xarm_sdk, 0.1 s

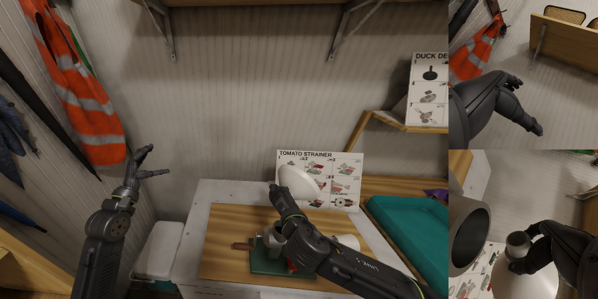R 502 -177 270, 74 -53 -41, 65 72 24, 50, tips 14 8 104, 20 70 105, 6 70 105, -8 36 47, -18 35 43. L 509 243 400, 77 -64 0, -53 -64 -55, 81, tips 13 10 103, 18 -89 104, 3 -90 105, -11 -90 102, -24 -88 86. Base. Camera 142 6 684, 84 6 -54, 7 -100 0
right.set_servo_cartesian([502.0, -177.4, 270.3, 150.0, 61.8, 111.3])
right.set_gripper_position(523)
right.move_thumb(13.7, 7.7, 104.5)
right.move_index(19.9, 69.6, 105.1)
right.move_middle(6.1, 70.2, 105.1)
right.move_ring(-8.1, 35.9, 46.9)
right.move_little(-18.2, 34.7, 42.6)
left.set_servo_cartesian([508.5, 242.9, 400.3, -89.9, -56.5, -129.5])
left.set_gripper_position(850)
left.move_thumb(12.7, 10.4, 103.3)
left.move_index(17.7, -89.1, 104.2)
left.move_middle(3.3, -89.6, 105.2)
left.move_ring(-10.5, -90.1, 102.1)
left.move_little(-23.6, -87.9, 85.7)
base.move(0.0, 0.0, 0.0)

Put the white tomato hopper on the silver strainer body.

right.set_servo_cartesian([476.4, -170.1, 279.0, 115.3, 76.7, 79.0])
right.set_gripper_position(367)
right.move_thumb(14.8, 30.5, 100.7)
right.move_index(19.4, 57.9, 103.7)
right.move_middle(4.9, 59.0, 103.2)
right.move_ring(-8.2, 36.1, 46.6)
right.move_little(-18.0, 34.7, 42.6)
left.set_servo_cartesian([508.4, 242.8, 400.4, -89.9, -56.5, -129.5])
left.move_thumb(12.7, 10.3, 103.3)
base.move(0.0, 0.1, 0.0)
